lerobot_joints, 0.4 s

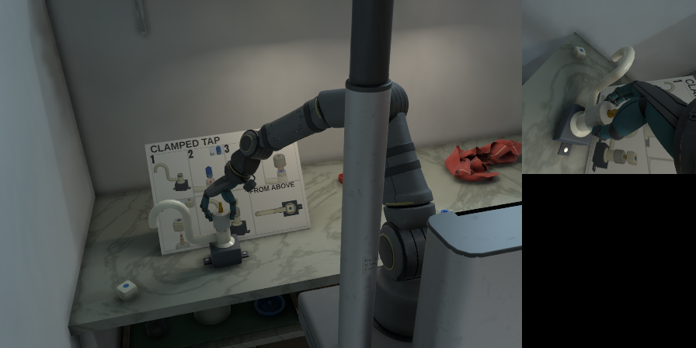R joints 0 25 38 103 12 28 -48, 426 314 134, 1 -2 -100, 34 94 -2, 39, tips 12 11 104, 20 62 105, 5 63 105. Torso joints 514. Base. Camera -541 378 742, 87 -16 -46, -20 -98 -6
{"j1.pos": 0.0, "j2.pos": 25.1, "j3.pos": 38.3, "j4.pos": 103.0, "j5.pos": 11.9, "j6.pos": 27.6, "j7.pos": -48.2, "grip.pos": 48, "thumb_x.pos": 12.3, "thumb_y.pos": 11.1, "thumb_z.pos": 104.2, "index_x.pos": 20.2, "index_y.pos": 62.3, "index_z.pos": 105.5, "middle_x.pos": 5.2, "middle_y.pos": 62.5, "middle_z.pos": 105.1, "t1.pos": 514.0, "forward.pos": 0.0, "left.pos": 0.0, "turn_left.pos": 0.0}

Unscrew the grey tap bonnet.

{"j1.pos": -0.2, "j2.pos": 52.2, "j3.pos": 49.3, "j4.pos": 68.9, "j5.pos": 0.2, "j6.pos": 73.4, "j7.pos": -93.4, "grip.pos": 29, "thumb_x.pos": 13.1, "thumb_y.pos": 21.3, "thumb_z.pos": 103.2, "index_x.pos": 19.1, "index_y.pos": 55.6, "index_z.pos": 104.4, "middle_x.pos": 5.2, "middle_y.pos": 55.9, "middle_z.pos": 104.0, "t1.pos": 513.8, "forward.pos": 0.1, "left.pos": -0.1, "turn_left.pos": 0.0}
